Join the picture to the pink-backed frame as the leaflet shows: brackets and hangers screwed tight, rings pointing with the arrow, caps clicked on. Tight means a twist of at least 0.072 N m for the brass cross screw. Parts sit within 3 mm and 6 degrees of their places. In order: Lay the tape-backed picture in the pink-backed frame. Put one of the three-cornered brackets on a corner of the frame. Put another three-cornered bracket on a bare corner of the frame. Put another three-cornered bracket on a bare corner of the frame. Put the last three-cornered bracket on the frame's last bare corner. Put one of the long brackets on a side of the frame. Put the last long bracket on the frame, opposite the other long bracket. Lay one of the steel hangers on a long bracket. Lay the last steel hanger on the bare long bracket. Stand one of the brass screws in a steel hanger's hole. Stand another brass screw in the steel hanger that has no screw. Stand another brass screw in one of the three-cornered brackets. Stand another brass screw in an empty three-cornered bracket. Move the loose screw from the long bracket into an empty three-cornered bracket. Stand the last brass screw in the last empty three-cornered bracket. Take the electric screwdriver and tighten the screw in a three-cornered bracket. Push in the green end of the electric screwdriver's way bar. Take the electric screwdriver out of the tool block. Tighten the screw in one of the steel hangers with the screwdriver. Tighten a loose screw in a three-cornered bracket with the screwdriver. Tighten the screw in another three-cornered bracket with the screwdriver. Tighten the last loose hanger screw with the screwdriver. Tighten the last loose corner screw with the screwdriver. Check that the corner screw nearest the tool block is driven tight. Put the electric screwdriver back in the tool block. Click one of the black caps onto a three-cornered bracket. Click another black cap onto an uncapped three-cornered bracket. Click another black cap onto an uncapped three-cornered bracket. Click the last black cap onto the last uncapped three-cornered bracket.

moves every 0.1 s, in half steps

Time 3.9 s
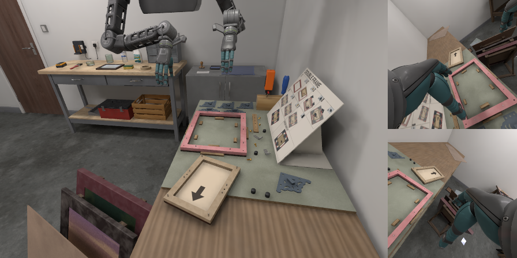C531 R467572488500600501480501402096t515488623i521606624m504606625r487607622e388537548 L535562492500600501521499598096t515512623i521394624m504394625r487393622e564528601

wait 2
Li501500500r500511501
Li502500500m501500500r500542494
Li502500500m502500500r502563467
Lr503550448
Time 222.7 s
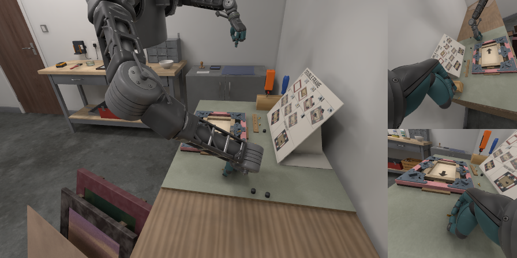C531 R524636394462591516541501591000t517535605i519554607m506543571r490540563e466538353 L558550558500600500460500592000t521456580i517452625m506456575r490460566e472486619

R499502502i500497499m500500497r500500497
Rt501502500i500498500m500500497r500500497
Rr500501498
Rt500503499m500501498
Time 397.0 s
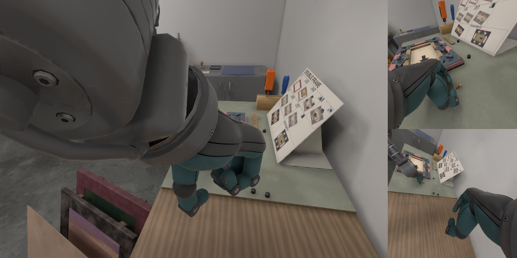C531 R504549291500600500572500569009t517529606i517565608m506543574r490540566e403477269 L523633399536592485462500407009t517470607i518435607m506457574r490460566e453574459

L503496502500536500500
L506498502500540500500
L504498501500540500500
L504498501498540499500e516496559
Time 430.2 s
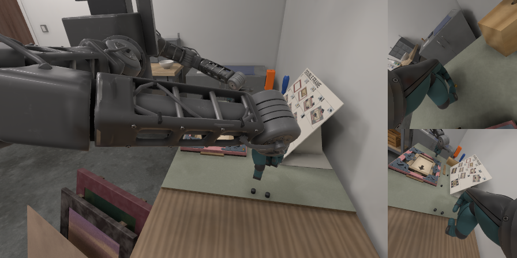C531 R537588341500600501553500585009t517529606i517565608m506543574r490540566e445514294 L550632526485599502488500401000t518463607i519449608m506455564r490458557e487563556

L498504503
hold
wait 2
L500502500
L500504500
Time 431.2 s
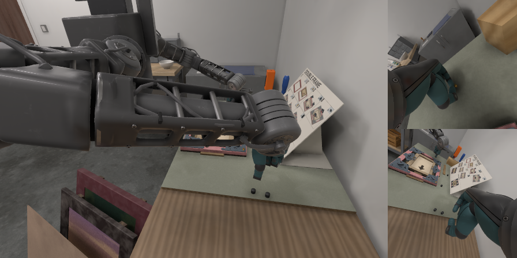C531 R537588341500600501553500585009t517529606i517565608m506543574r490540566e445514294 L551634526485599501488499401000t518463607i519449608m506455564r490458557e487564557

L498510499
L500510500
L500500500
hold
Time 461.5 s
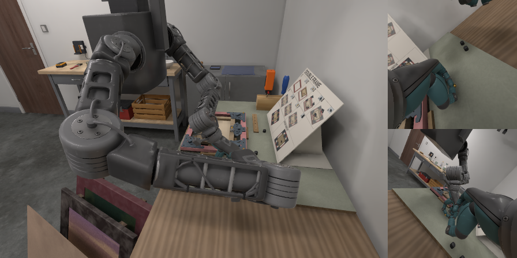C531 R526610361492591540484459590009t517529606i517565608m506543574r490540566e453551324 L526636396499600500404499529000t517463606i519448607m507456567r490458560e516586495

L498498499
hold
hold
hold
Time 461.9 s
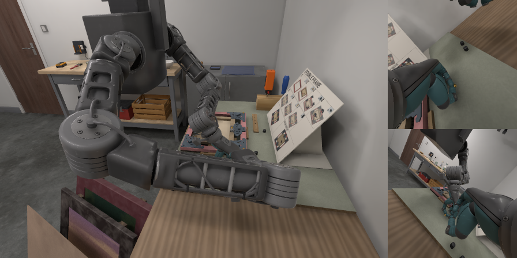C531 R526610361492591540484459590009t517529606i517565608m506543574r490540566e453551324 L526636396499600500404499529000t517463606i519448607m507456567r490458560e516586494

Li500502499m500500501
Lt500499500i500501500m500500501
Lt500501500i500499500m500500499
Lt500504500i500497500m500500499
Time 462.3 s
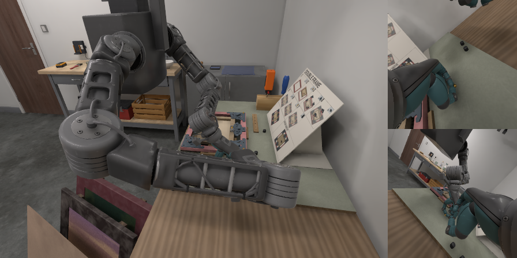C531 R526610361492591540484459590009t517529606i517565608m506543574r490540566e453551324 L526636396499600500404499529000t517463606i519448607m507456567r490458560e516586494

Lt500506500i499495499
Lt500508501i498489500m500501503r500501503
Lt500505501m500501505r500501504
Lt500502500i499494501m500500505r500501504
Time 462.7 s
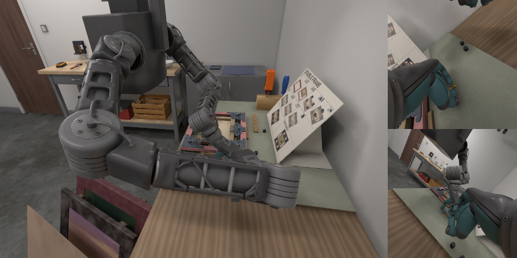C531 R526610361492591540484459590009t517529606i517565608m506543574r490540566e453551324 L526636396499600500404499529009t517471607i518437607m507457571r490459564e516586494

Li500498501m500500504r500500503
Lr500500502
Li500499500
hold
Lm499500501
hold
L501498503
L501486506
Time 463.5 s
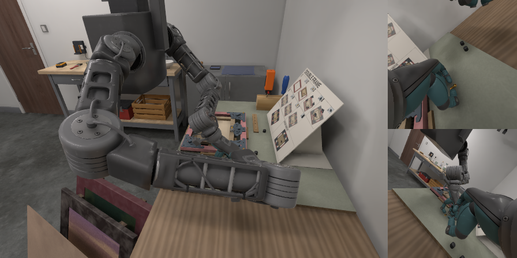C531 R526610361492591540484459590009t517529606i517565608m506543574r490540566e453551324 L526636396499600500404499529010t517471607i518435608m506457574r490460566e516586495

L503468514
L506452533500504500500e529486532
L512444557500508500500e543482558
L518446580500512500500e544484581
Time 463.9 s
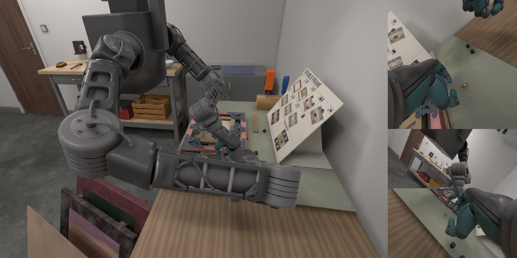C531 R526609361492591540484459590009t517529606i517565608m506543574r490540566e453551324 L528627403499600500405499531010t517471607i518435608m506457574r490460566e521584501

L518452594502516501500e539488599
L518458602502518501500e532484609
L520460603502520501500e526480614
L521464604500520500500e518474619
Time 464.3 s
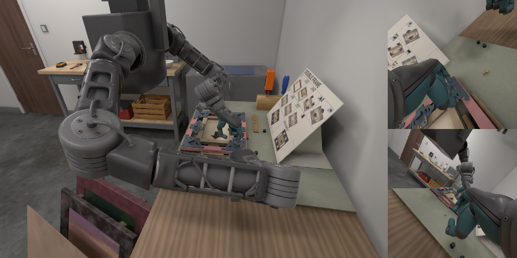C531 R526609361492591540484459590009t517529606i517565608m506543574r490540566e453551324 L532618423499600500410499543010t517471607i518435608m506457574r490460566e528581523

L521466604500518500500e510470620
L520468606502518501500e501462624
L520468606502518501500
L520470606500520500500
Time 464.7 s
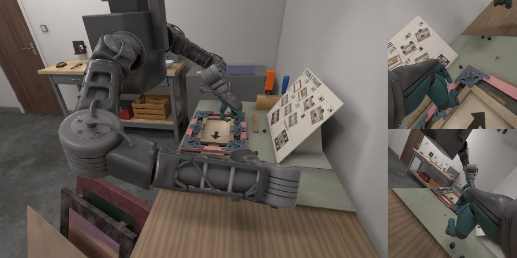C531 R526609361492591540484459590009t517529606i517565608m506543574r490540566e453551324 L536611445499600500416499555010t517471607i518435608m506457574r490460566e528573549

L520472606500520500500
L522472607502518501500
L522472607502518501500
L522472607499518502500
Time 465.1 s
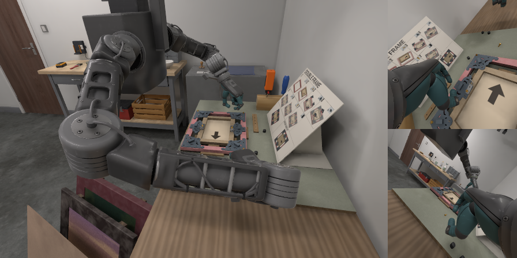C531 R526610361492591540484459590009t517529606i517565608m506543574r490540566e453551324 L540605467499600500425499566010t517471607i518435608m506457574r490460566e519561575

L521474608499518502500
L521474608500518500500
L522474607500520500500
L522474607502520501500
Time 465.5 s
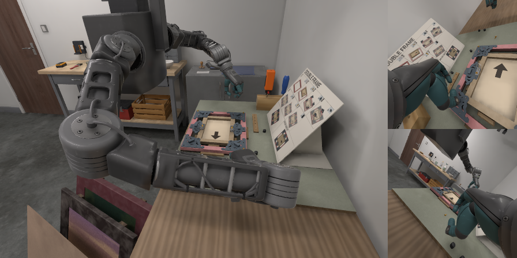C531 R526610361492591540484459590009t517529606i517565608m506543574r490540566e453551324 L544599489499600500435500576010t517471607i518435608m506457574r490460566e502543595

L521476608502518501500
L521476608500518500500
L521476608500518500500
L521476608500520500500
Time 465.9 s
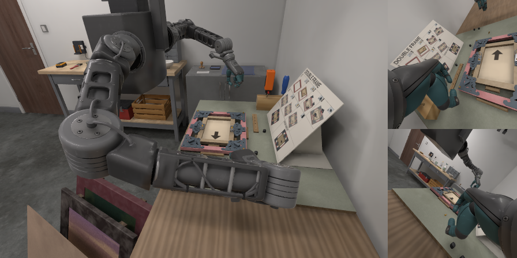C531 R526610361492591540484459590009t517529606i517565608m506543574r490540566e453551324 L549594512499600500445500583010t517471607i518435608m506457574r490460566e483528603

L521478608499520502500e437464511
L519478607499518502500e448478506
L520478603500518500500
L516482591502514501500
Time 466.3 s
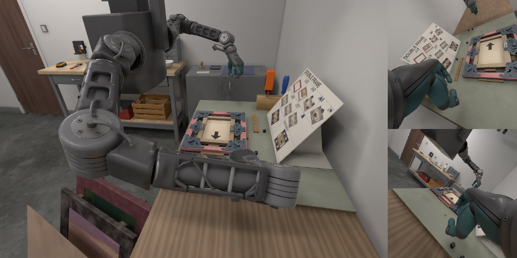C531 R526609361492591540484459590009t517529606i517565608m506543574r490540566e453551324 L553589534499600499456500590010t517471607i518435608m506457574r490460566e472522604

L514486572502510501500
L506492541
L503498514
hold
